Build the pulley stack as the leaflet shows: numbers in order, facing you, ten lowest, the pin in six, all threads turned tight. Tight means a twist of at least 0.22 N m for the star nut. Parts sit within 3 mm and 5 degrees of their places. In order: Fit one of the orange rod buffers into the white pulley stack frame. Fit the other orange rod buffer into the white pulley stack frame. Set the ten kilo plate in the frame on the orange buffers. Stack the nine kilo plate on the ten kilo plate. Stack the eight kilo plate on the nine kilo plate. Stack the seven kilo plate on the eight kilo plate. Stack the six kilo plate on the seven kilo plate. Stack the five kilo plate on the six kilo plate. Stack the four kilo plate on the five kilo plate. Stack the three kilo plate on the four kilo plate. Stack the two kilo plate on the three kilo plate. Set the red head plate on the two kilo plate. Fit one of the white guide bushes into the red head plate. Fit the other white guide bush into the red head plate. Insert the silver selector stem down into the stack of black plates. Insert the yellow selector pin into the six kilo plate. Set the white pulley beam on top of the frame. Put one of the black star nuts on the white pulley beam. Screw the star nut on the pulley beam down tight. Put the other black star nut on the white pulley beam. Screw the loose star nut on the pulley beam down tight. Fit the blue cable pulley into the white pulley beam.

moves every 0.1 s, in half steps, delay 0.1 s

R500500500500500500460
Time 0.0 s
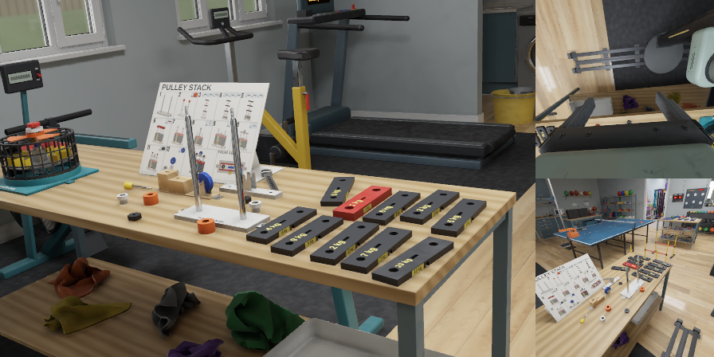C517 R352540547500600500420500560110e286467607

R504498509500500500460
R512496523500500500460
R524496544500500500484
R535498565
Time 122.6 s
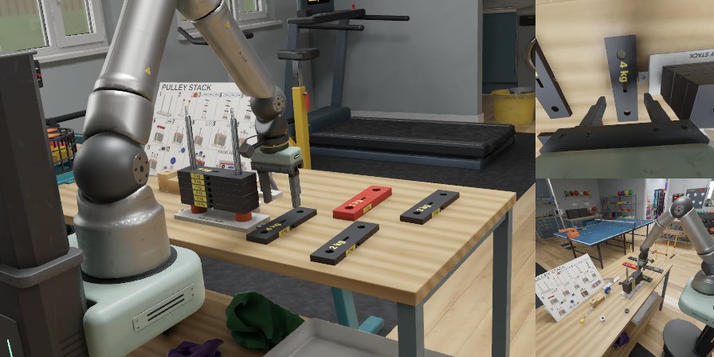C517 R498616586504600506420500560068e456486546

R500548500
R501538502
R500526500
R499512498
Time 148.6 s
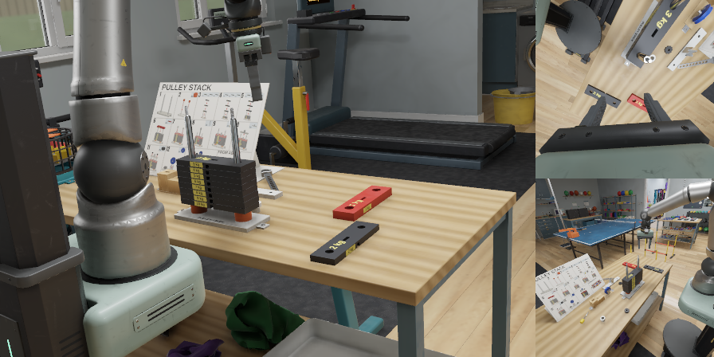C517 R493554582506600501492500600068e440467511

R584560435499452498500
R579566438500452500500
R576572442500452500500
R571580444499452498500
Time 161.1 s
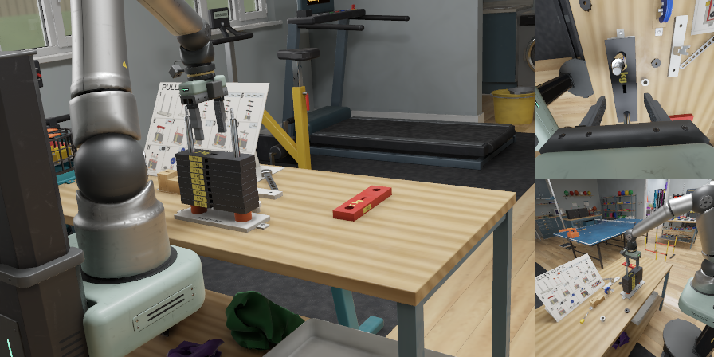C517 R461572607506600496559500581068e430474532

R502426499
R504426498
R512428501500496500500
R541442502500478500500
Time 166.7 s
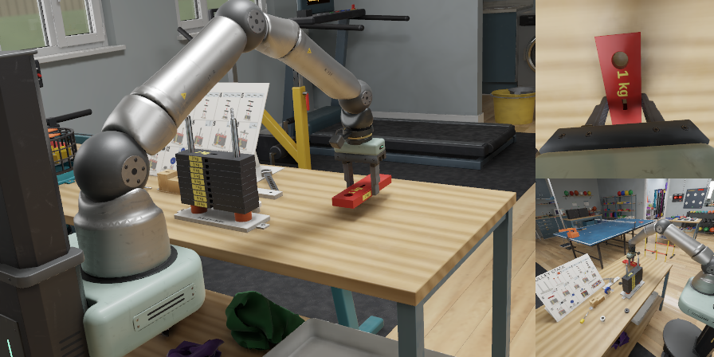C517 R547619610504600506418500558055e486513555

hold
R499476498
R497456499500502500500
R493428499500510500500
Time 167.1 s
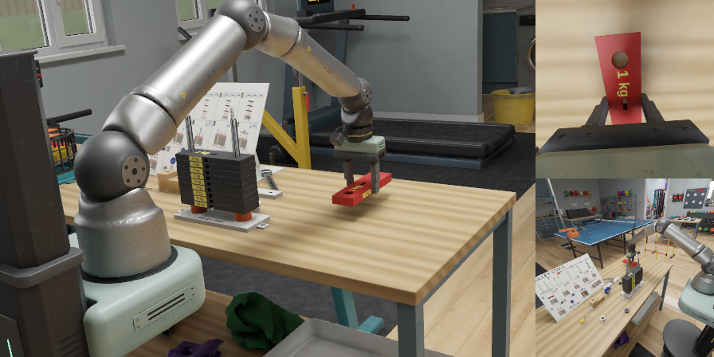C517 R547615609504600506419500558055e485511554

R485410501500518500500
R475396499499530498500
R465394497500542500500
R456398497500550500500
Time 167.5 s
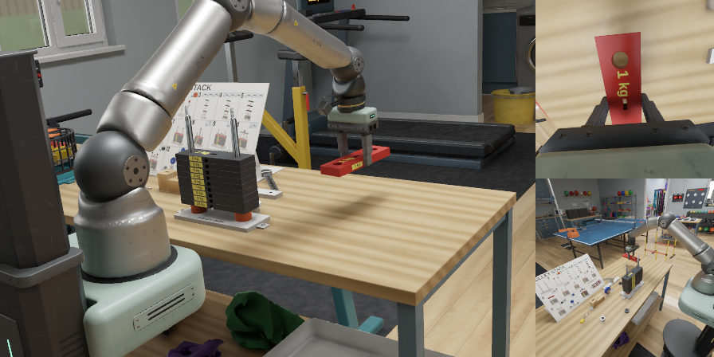C517 R542595609505600505434500575055e477500551

R450404498500552500500
R439410499500554500500
R434416497500554500500
R427422497500554500500
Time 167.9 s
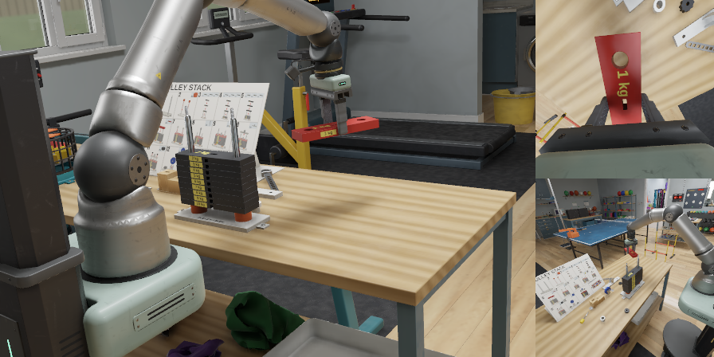C517 R531578609506600502465500594055e467492549

R425426497500554500500
R420432497500554500500
R418438497500554500500
R413444497500554500500
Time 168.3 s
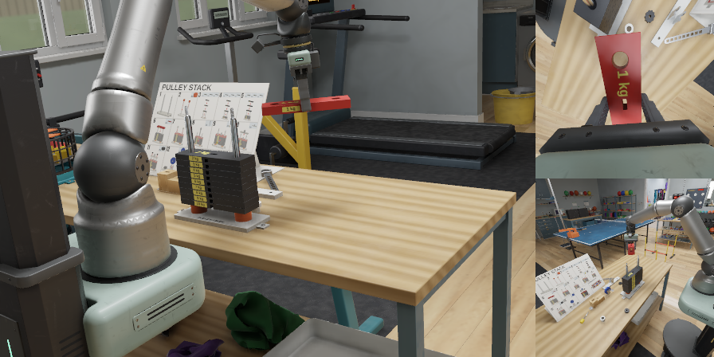C517 R514564608507600500506500600055e453483544

R413450497500554500500e443478475
R410454498500552500500e445480476
R405460498500550500500
R400464497500538500500
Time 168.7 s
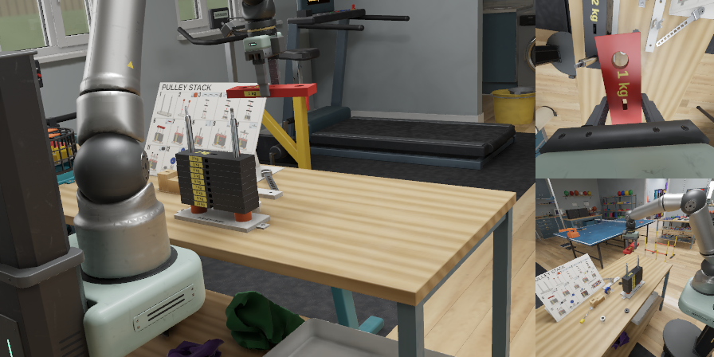C517 R495554608506600497545500589055e441478538

R395472497500526500500
R395482497
R398494497501502502500
R419510498
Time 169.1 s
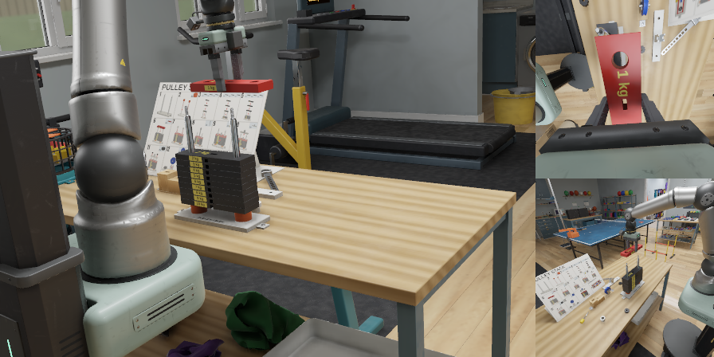C517 R470550607506600496559500581055e431473528

R441522498
R468524498
R487516500
R498506501
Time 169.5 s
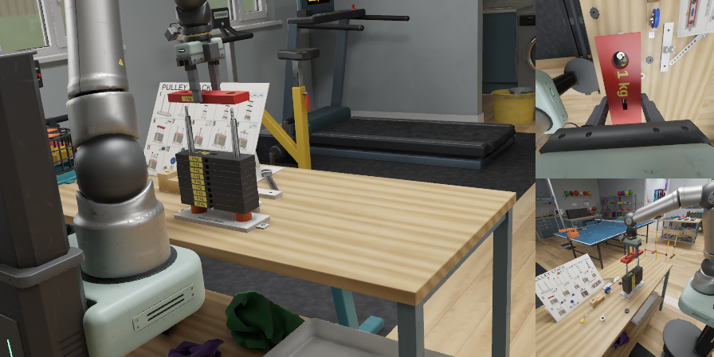C517 R461555607505600496559500581055e429472527

R500498500
hold
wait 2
R500498500
R500502500
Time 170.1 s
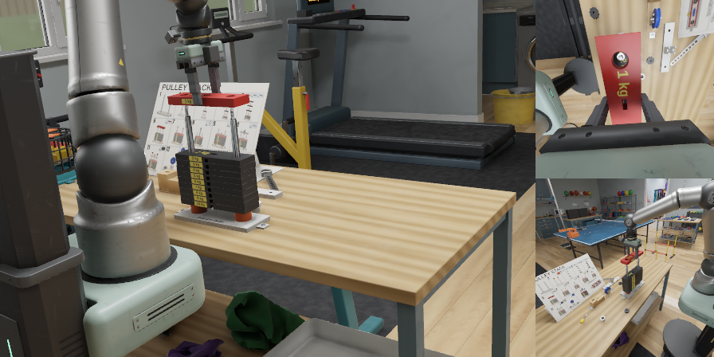C517 R461556607505600496559500581055e429472527

R499504498499502498500
R499504498
R499504498
R500504500
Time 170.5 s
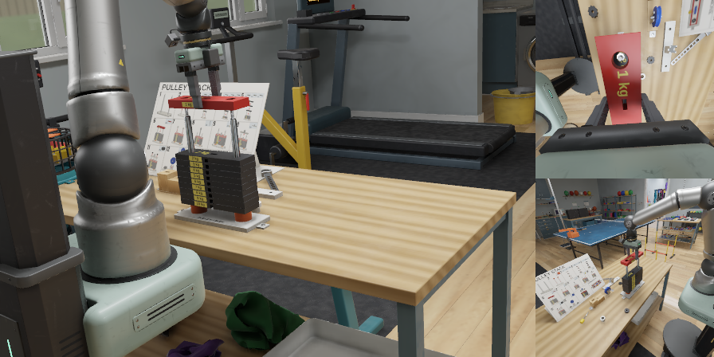C517 R461559607506600496560500580055e428473528

R500504500
R500504500
R500504500
R499504498
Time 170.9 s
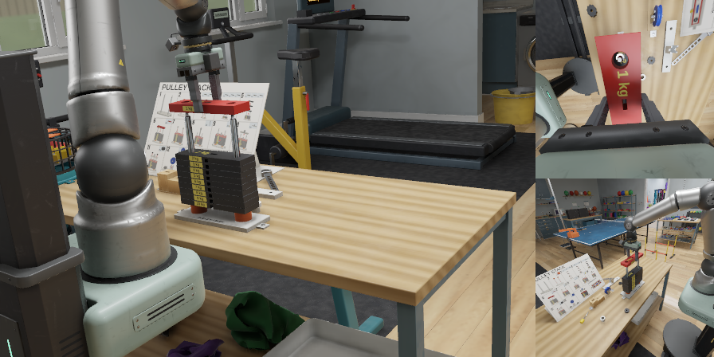C517 R461561607506600496560500580055e428473529

R499504498
R500502500
R500502500
R500504500
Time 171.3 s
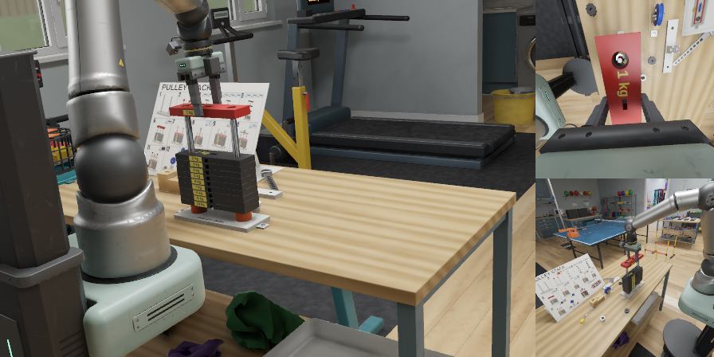C517 R461563607506600496560500580055e428473529

R499504498
R500502500
R500498500
hold
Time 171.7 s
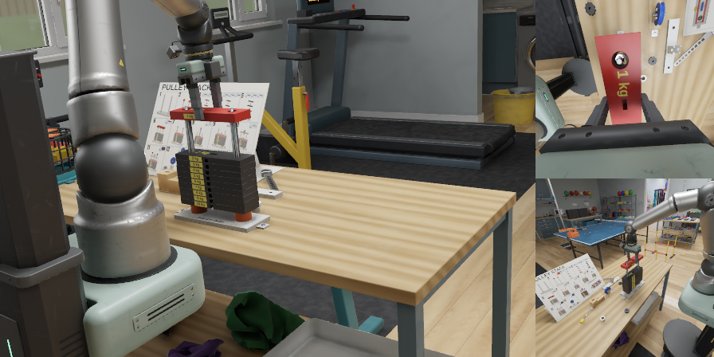C517 R461565607506600496560500580055e428474530

R499494498
hold
R500496500
R500508500
R499522498500498500500
R499536498
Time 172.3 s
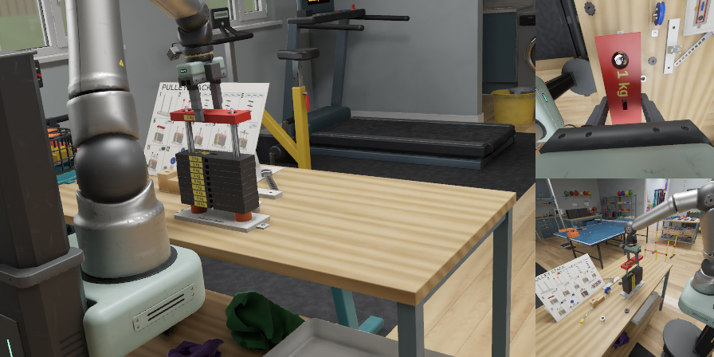C517 R461566607506600496560500580055e428474531

R500546500
R500550500
R499548498
R499538498
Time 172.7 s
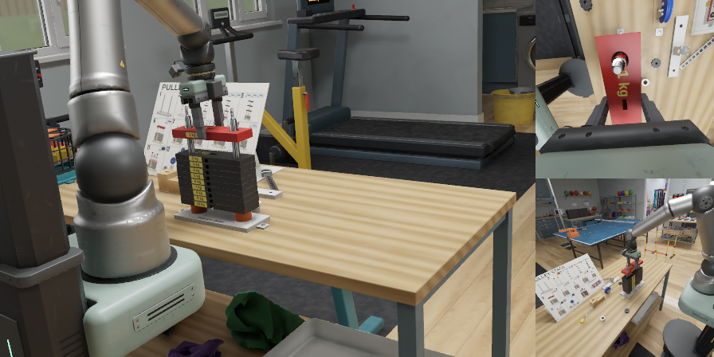C517 R461577607506600496559500581055e427476535

R500526500
R500514500
R499508498
hold
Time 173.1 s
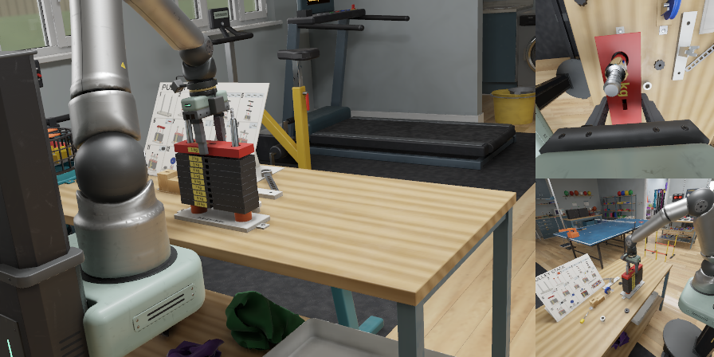C517 R461586607506600496559500581055e427478539

hold
R502500499500500500510
R502500499500500500509
hold
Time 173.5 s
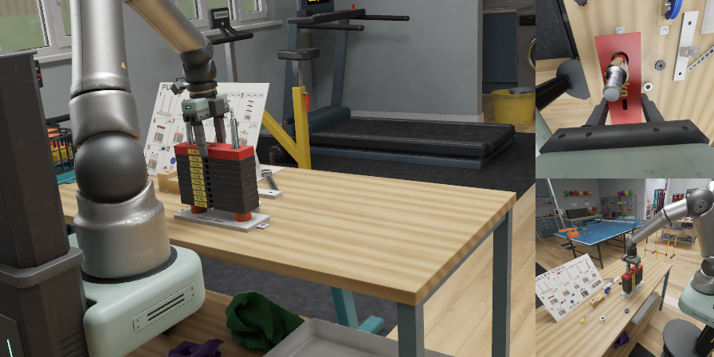C517 R461586607506600496559500581056e427478539

hold
hold
hold
R500484500
R500464500
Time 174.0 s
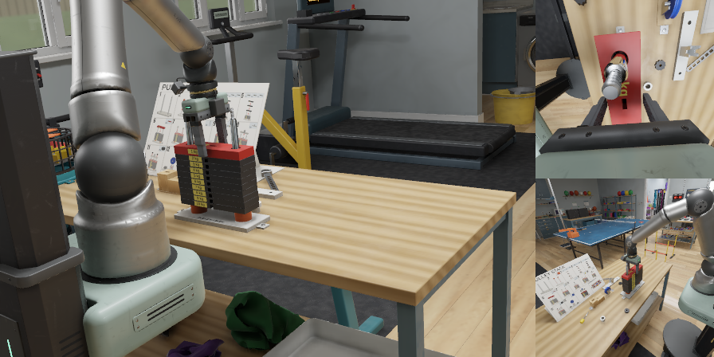C517 R461585607506600496559500581064e427478539

R500444500
R498432501
R499426498
R500426500
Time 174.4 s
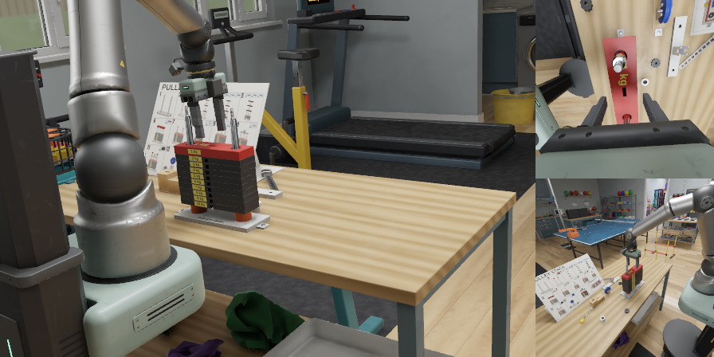C517 R461573607506600496559500581064e428476534

R500426500
R498428501
R485428510502494504500
R468434525504484507500
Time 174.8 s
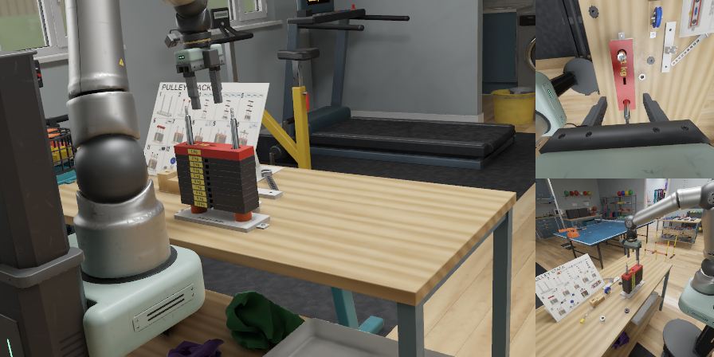C517 R460554607505600497557500582064e429472527

R439456544507470514500
R412484562510460520500e488512526
R401508570508458521500e483520542
R400522568508460521500e485526550
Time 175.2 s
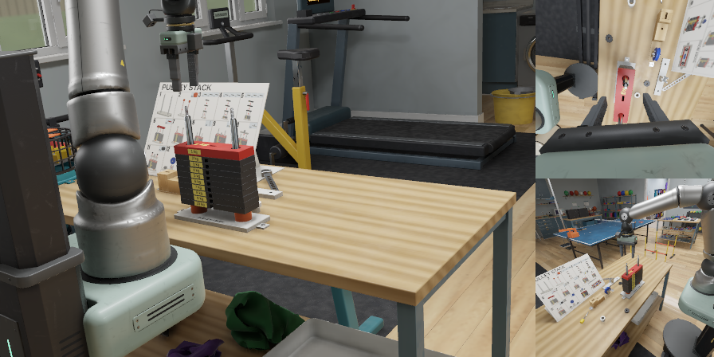C517 R443549619492600502533501594064e427474532

R405532565505464520500
R406540563504468518500
R408550562503470519500
R413554559503470519500
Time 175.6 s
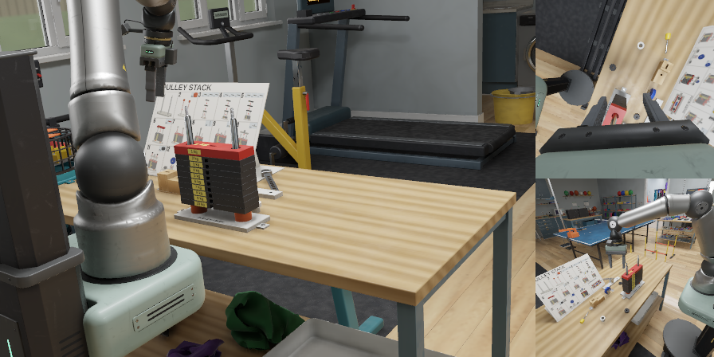C517 R422558633478598501508501600064e424482545

R417562557502470517500
R420570554499470516500
R424576549499470516500
R430582544499472516500
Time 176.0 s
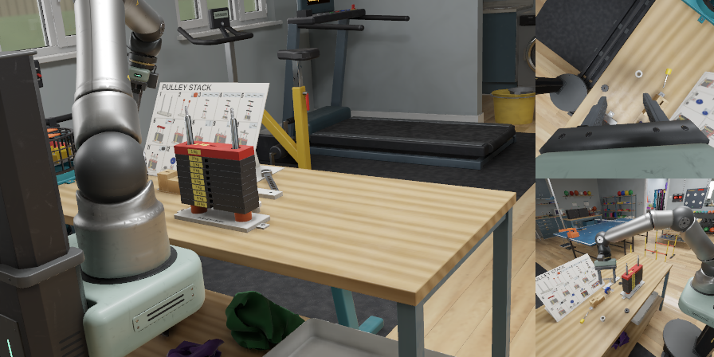C517 R406570644468595495487501599064e423492556

R438588538497472517500
R445596534496474515500
R460600527497480513500
R470596520498484510500
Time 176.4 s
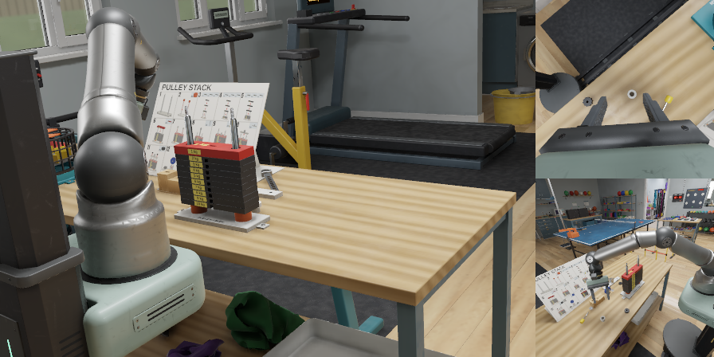C517 R392593652458590484466501594064e422517574

R479582513500490504500
R487568506499496503500
R494546501
R501528502
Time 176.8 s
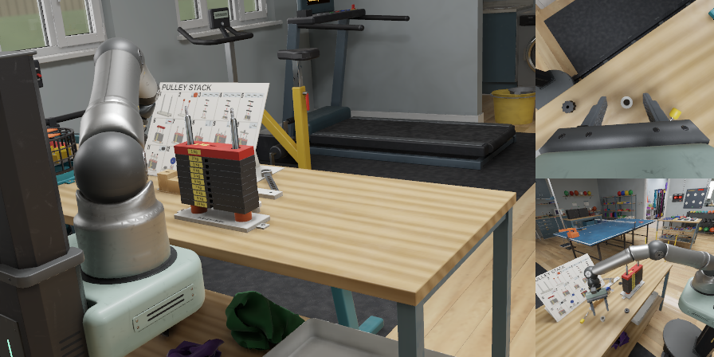C517 R389607654457588481461501592064e421527579

R500510500
R500502500
hold
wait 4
R502518499500500500484
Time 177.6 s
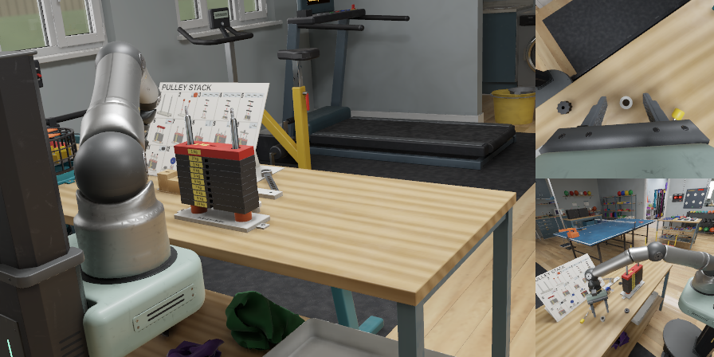C517 R389610654457588482461500592064e421529579

R503536501
R501546502
R500546500
R500538500502498499500
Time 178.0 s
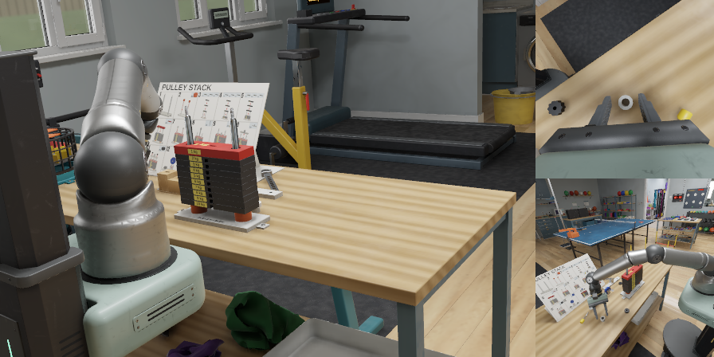C517 R389618654457588482461500592048e422534581

R500528500
R500514500500500500500
hold
R500500500
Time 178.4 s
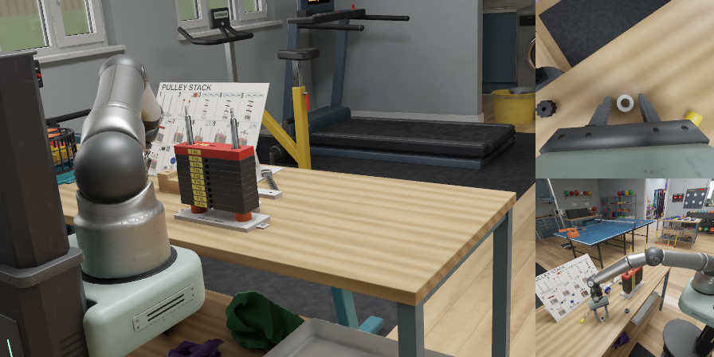C517 R390622654457588482461500592048e422536582

hold
R500500500500500500460
R500500500500500500460
R500500500500500500469
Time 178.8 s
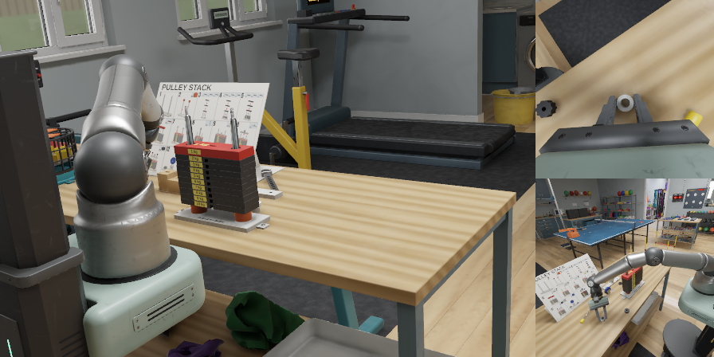C517 R389622654457588482461500592029e422536582

hold
R500496500
R500482500
R500468500
R500464500
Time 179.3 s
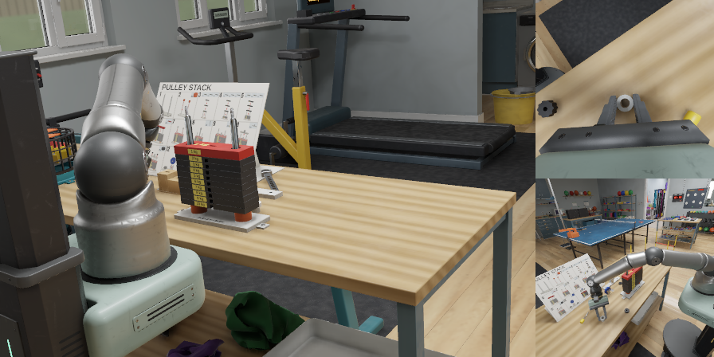C517 R389620654457588482461500592029e422534581

R500468500
R500480500
hold
hold
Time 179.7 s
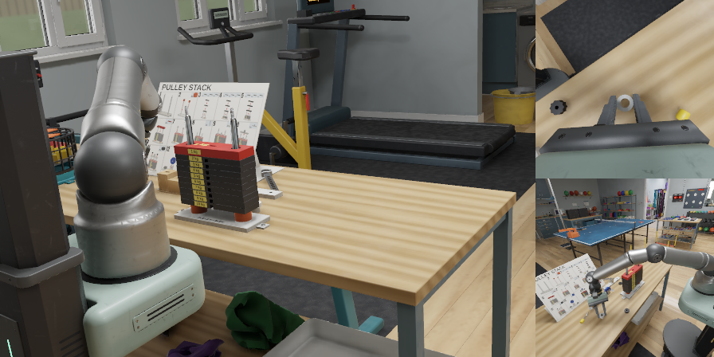C517 R389614654457588482461500592029e422531580

hold
R504484496e496486496
R512466492e497470490
R523446484
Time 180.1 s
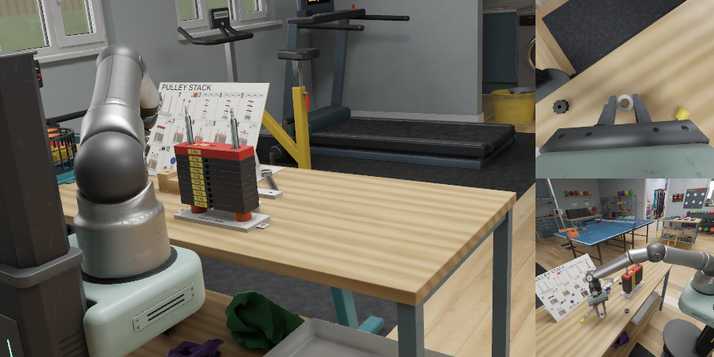C517 R390612654457588482461500592029e421530580

R537434475
R550420466
R559414461
R564414459
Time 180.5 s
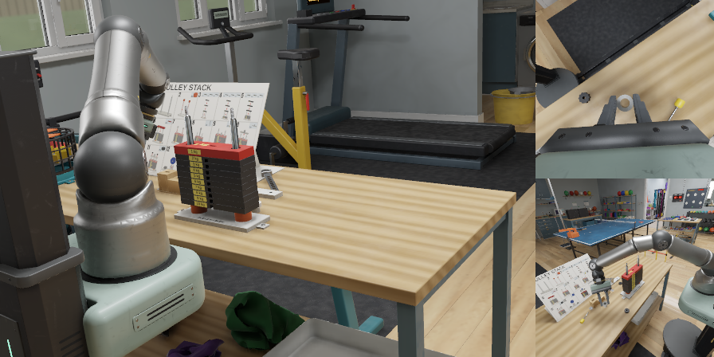C517 R401594647457588482461500592029e426511572

R565414456
R565416456
R566418453
R567420455
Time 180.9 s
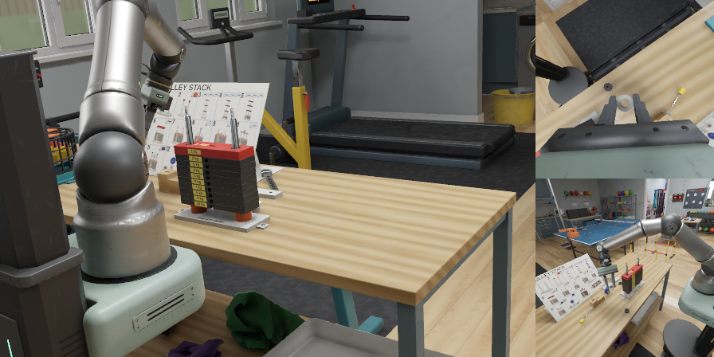C517 R415576637457588482461500592029e432496561

R569422454500498500500
R570424452
R571426451
R572434453
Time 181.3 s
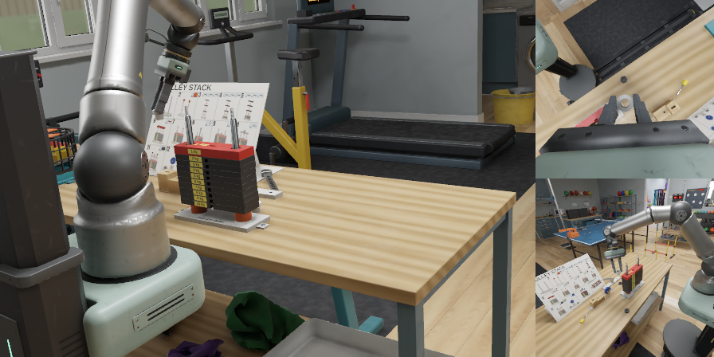C517 R429560628457589482460499592029e437488553

R569444454497498499500
R560464459
R548484467
R529504481
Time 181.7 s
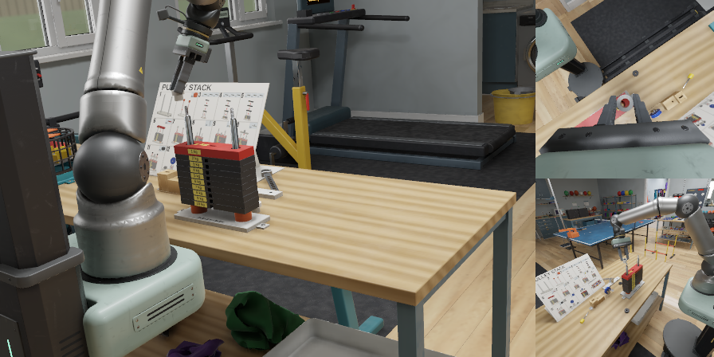C517 R444550617457588481460500592029e442481544

R512514492
R502512499
hold
R500500500
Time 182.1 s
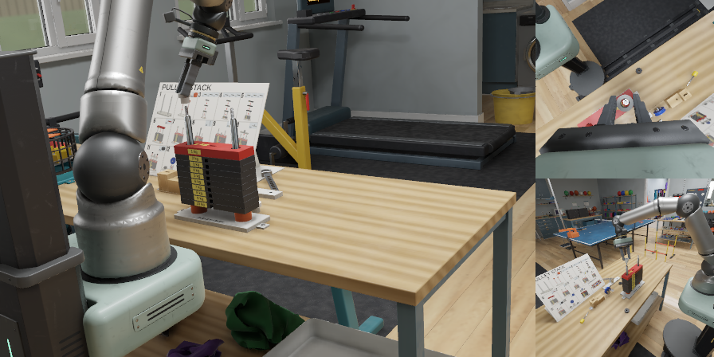C517 R446552616458589481460500591029e443481543

hold
R500500500
R500504500
R500508500e492502502
R500510500
R498512501
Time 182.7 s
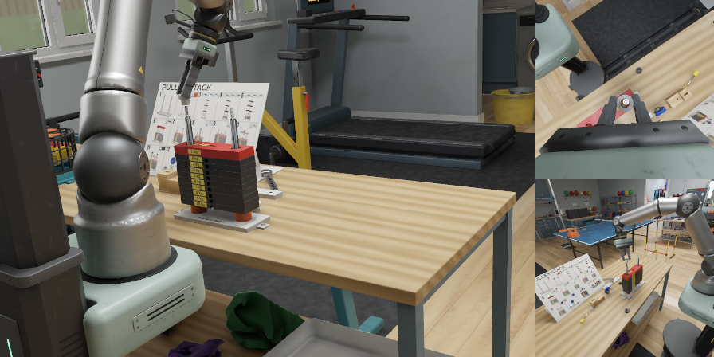C517 R446553616457588481460500592029e442482544

R500512500
R500510500
R500510500
R502510499
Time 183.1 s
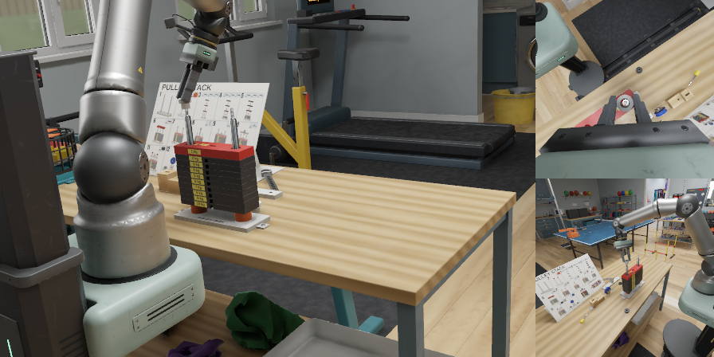C517 R445556616458589481460500591029e442482544

R500510500
R500510500
R500510500
R500510500
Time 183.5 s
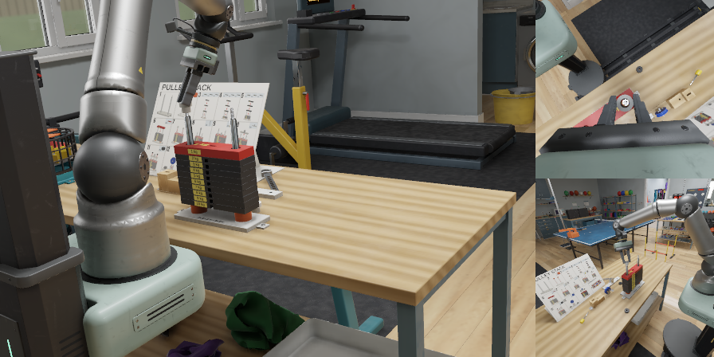C517 R445558616458588481460500591029e442482545

R500510500
R500510500
R500510500
R500510500
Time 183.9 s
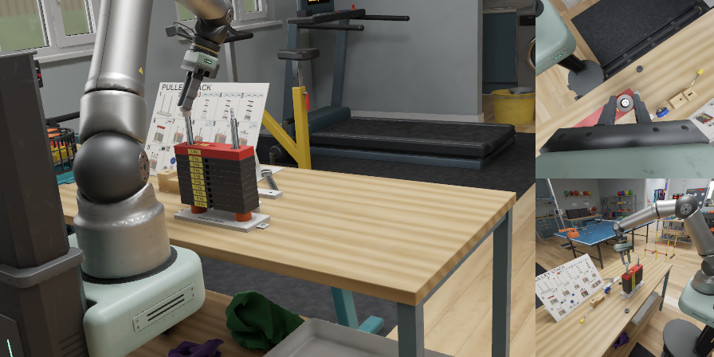C517 R445560616458589481460500592029e442483545

hold
hold
hold
R500514500503500501500
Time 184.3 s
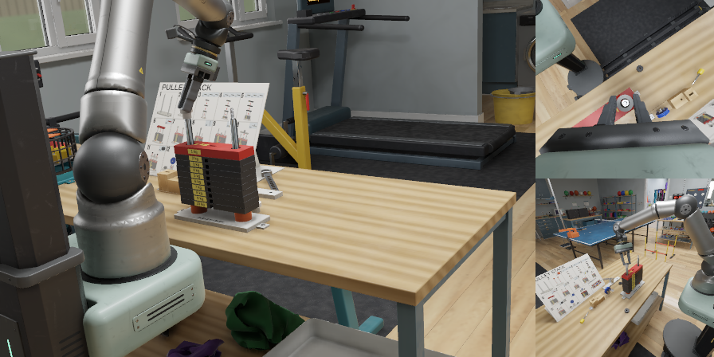C517 R445561616458589481460500592029e442483546

R501530502
R501546502
R500554500
R499550498
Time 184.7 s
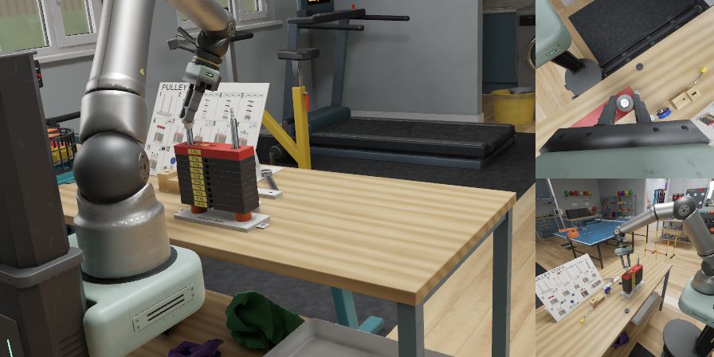C517 R446569616457588482460499592029e442484547

R500538500
R500528500
R500522500
R500518500
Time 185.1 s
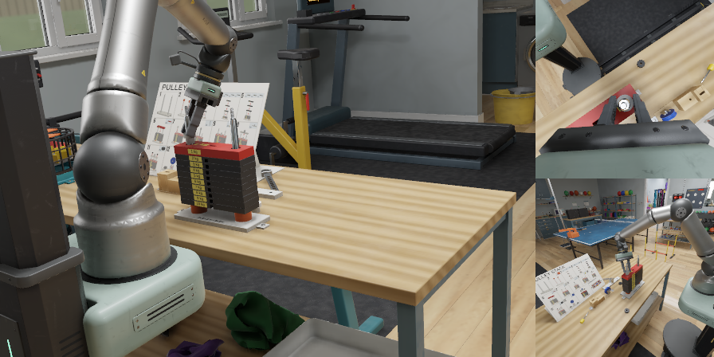C517 R446577616457589482460499592029e443486550

R500516500
R500516500
R500514500
hold
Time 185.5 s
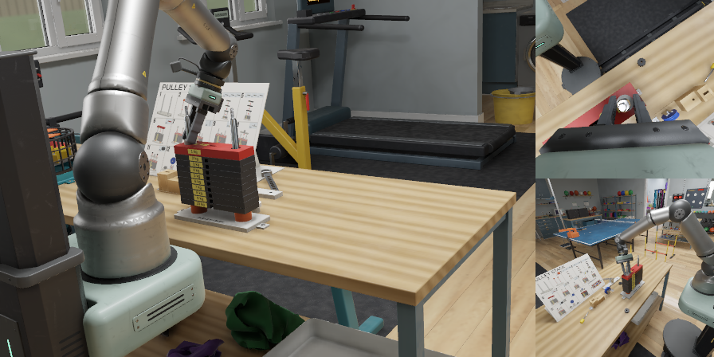C517 R445580616457588482460499592029e443487551

hold
R500500500
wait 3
R500502500500500500519
hold
R501504502
